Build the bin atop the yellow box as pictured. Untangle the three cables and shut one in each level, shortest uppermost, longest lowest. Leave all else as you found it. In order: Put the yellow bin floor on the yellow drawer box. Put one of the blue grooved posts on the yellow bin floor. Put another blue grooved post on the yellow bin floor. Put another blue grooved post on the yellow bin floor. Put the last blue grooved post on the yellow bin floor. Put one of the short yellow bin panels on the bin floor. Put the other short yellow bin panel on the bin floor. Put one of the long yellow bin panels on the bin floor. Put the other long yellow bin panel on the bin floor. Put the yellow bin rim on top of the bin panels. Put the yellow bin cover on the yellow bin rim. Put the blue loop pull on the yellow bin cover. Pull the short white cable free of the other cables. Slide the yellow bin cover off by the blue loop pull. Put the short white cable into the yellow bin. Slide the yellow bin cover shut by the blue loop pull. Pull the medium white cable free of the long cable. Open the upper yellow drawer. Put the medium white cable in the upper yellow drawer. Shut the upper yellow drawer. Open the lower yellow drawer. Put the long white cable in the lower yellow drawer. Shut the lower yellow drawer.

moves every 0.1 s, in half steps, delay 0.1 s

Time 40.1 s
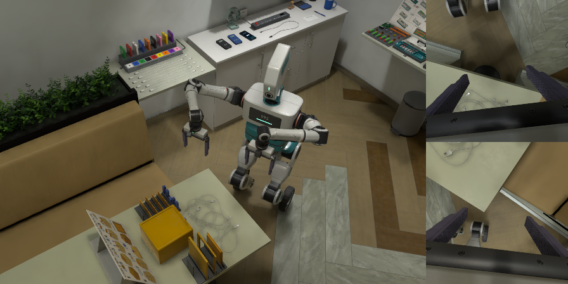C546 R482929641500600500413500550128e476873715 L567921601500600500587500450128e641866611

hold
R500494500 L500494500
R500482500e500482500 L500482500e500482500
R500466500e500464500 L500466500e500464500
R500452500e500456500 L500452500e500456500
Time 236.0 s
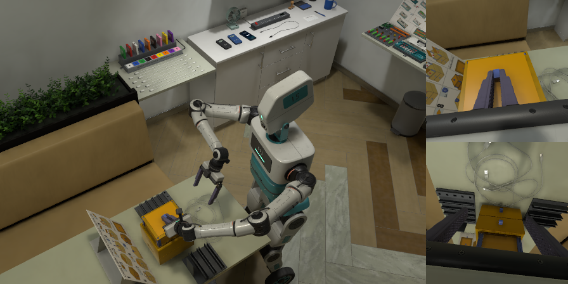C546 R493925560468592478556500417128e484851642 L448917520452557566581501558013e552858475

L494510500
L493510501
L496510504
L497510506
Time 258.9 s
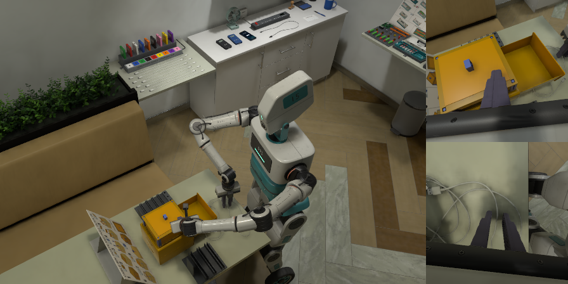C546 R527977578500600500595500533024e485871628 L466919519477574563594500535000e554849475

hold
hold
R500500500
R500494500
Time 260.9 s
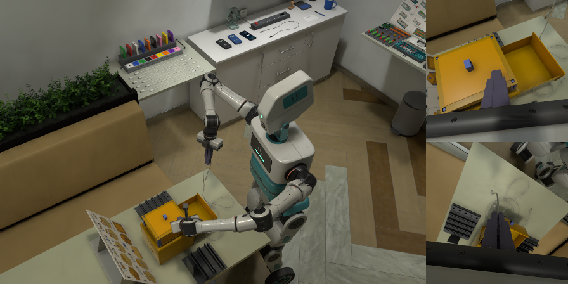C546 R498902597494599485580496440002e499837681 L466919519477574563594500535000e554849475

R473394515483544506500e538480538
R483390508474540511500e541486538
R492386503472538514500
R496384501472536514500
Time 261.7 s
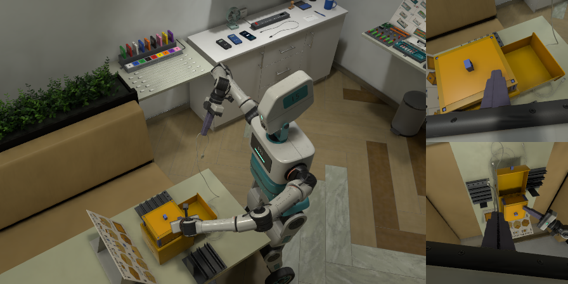C546 R493853601465584458536470412002e514832695 L466919519477574563594500535000e554849475

R497380497462530504500e516484504
R497380497459530504500e507488499
R497382500458530503500e501488493
R497380500458528503500e501482490
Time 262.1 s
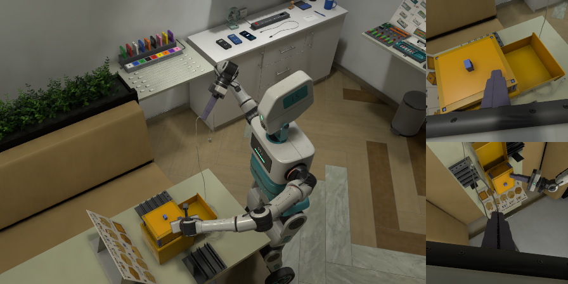C546 R492827601451568445517445418002e518828696 L466919519477574563594500535000e554849475

R496380499455524500500e503482492
R497378500452522500500e499484490
R497378500452522500500
R497378500449520500500e499480484
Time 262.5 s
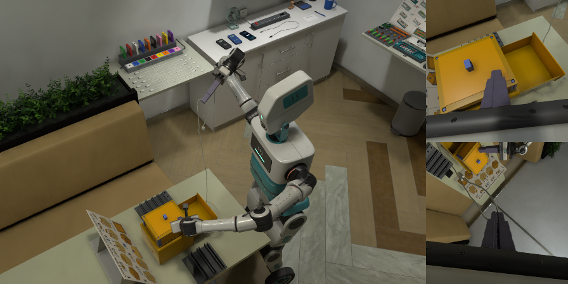C546 R492797601439545434501418443002e518823693 L466919519477574563594500535000e554849475

R497376500446516500500e496486484
R496376501445512498500e499486487
R497374500443510500500e506482489
R499374499445510501500e509480489
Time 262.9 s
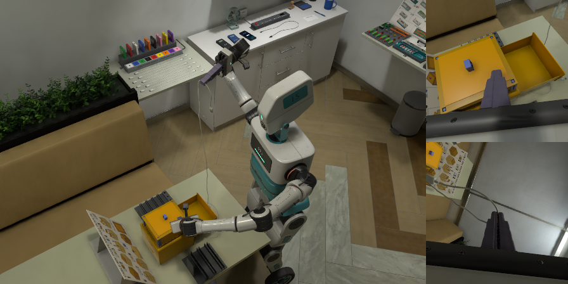C546 R492773601433521428496403476002e518820690 L466919519477574563594500535000e554849475

R497374500455506511500e506478486
R497374500466502522500e501480484
R497374500470500530500e500482483
R499374501472500528500
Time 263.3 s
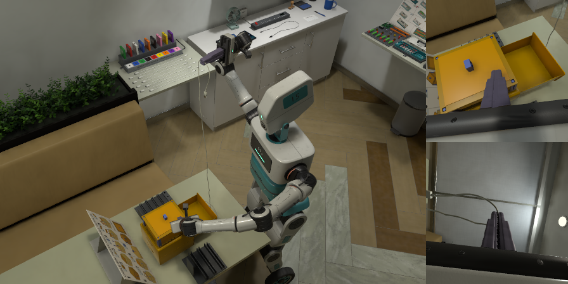C546 R492745601431491428506400507002e519814687 L466919519477574563594500535000e554849475

R497376500473500527500
R497376500476500527500
R497376500476502527500
R499376501474502525500e506468460
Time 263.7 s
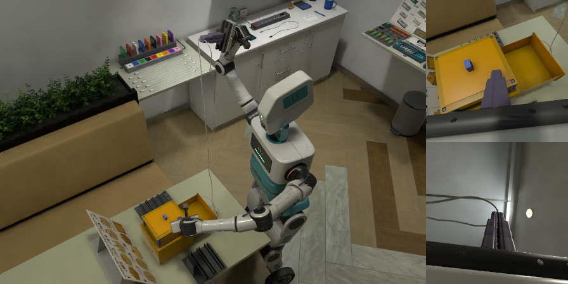C546 R491718602435465432524406525002e519809680 L466919519477574563594500535000e554849475

R499376499476504527500e510466456
R497376500477510528500e513462448
R497378500477512528500e516462439
R500388500479512527500
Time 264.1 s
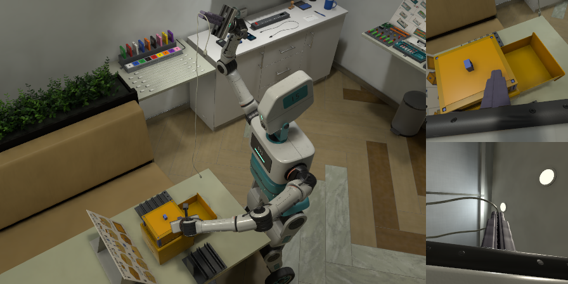C546 R491688602442440445544420541002e522798666 L466919519477574563594500535000e554849475

R499430501487508518500
R497476500
hold
hold
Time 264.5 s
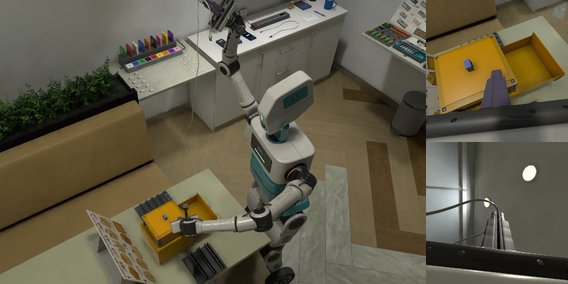C546 R491679602446432450552426544002e524795660 L466919519477574563594500535000e554849475

hold
hold
R497500497
hold
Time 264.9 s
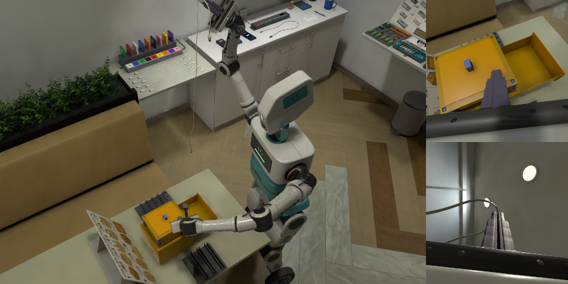C546 R491679602446433450552426543002e524795661 L466919519477574563594500535000e554849475

R497500497
hold
hold
hold
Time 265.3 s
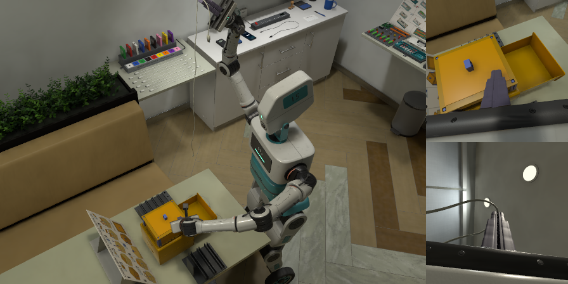C546 R491679602445433450552426543002e524795660 L466919519477574563594500535000e554849475

hold
hold
hold
hold
